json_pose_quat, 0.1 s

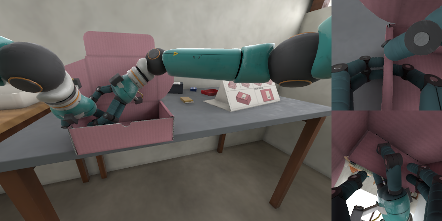R 552 86 75, 2 81 -58, -83 -31 -46, 72, tips 0 -45 145, 12 44 147, -12 44 147. L 590 108 24, 67 -2 -74, -3 -100 1, 4, tips 0 11 128, 12 -10 129, -12 -11 129. Base. Camera 189 -26 204, 90 -26 -36, -28 -96 0
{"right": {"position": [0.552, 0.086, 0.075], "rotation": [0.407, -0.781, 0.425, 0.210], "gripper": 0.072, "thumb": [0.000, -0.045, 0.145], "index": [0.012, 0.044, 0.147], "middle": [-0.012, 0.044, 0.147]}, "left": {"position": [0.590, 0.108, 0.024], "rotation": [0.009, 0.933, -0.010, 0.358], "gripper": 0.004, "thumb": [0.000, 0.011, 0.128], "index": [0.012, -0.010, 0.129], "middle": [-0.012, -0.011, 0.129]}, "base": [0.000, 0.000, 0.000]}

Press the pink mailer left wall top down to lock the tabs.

{"right": {"position": [0.556, 0.084, 0.071]}, "left": {"position": [0.590, 0.108, 0.022], "rotation": [0.010, 0.934, -0.010, 0.357], "gripper": 0.000, "thumb": [0.000, -0.003, 0.118], "index": [0.012, 0.003, 0.122], "middle": [-0.012, 0.002, 0.121]}}
